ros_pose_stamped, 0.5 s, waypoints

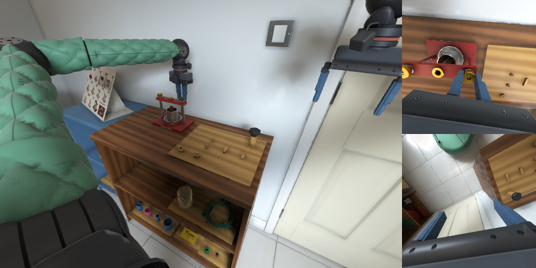R 639 62 1110, 0 0 -100, 0 100 0, 110. L 644 669 974, -1 0 -100, 8 -100 0, 26. Camera 126 65 1261, 62 57 -54, 68 -74 0
right_pose: {position: {x: 0.6385, y: 0.0617, z: 1.1097}, orientation: {x: 0.000, y: -1.000, z: 0.001, w: 0.001}}
right_gripper: {position: 0.1100}
left_pose: {position: {x: 0.6436, y: 0.6688, z: 0.9735}, orientation: {x: -0.999, y: -0.039, z: 0.004, w: 0.000}}
left_gripper: {position: 0.0259}

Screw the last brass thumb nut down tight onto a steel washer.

right_pose: {position: {x: 0.6389, y: 0.0623, z: 1.1095}, orientation: {x: 0.000, y: -1.000, z: 0.002, w: 0.001}}
left_pose: {position: {x: 0.6437, y: 0.6687, z: 0.9722}, orientation: {x: -0.938, y: -0.348, z: 0.003, w: -0.001}}
left_gripper: {position: 0.0388}
